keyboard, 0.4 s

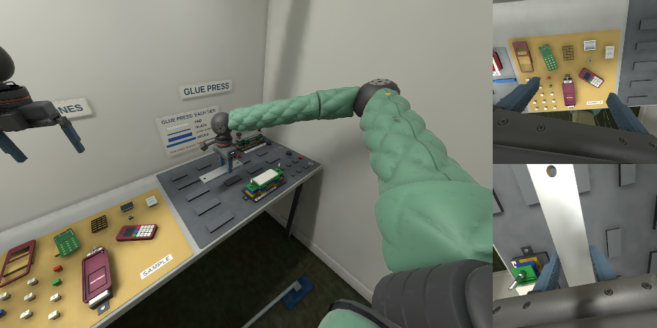R -90 450 592, 0 100 0, -66 0 75, 47. L -510 228 366, 0 100 0, 92 0 38, 110. Base. Camera 551, 0 59 81, 100 0 0

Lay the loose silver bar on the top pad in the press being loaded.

R> d91 r16 s1 x9 L> d1
